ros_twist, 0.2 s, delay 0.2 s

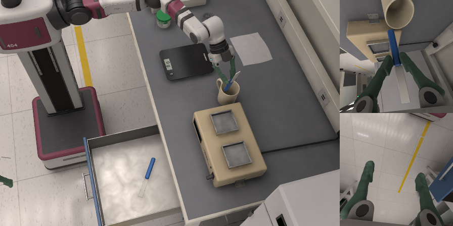R 562 -211 218, 0 0 -100, 0 100 0, 100. L 411 710 371, 59 24 -77, -29 95 7, 16. Camera 1093 244 1530, -45 16 -88, 26 96 4

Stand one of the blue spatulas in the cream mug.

right_twist: {linear: {x: 0.000, y: 0.000, z: 0.000}, angular: {x: 0.00, y: 0.00, z: 0.00}}
right_gripper: {position: 0.100}
left_twist: {linear: {x: -0.040, y: 0.047, z: -0.005}, angular: {x: -0.07, y: -0.08, z: 0.17}}
left_gripper: {position: 0.000}
